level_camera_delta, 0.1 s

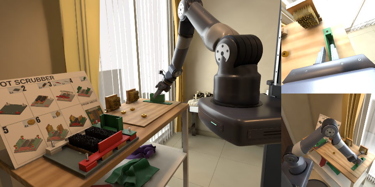R 87 256 1138, -52 77 38, 59 0 81, 19. Base. Camera 314, -1 20 98, 100 6 0

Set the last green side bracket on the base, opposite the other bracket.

R500500500500500500481 B500500500
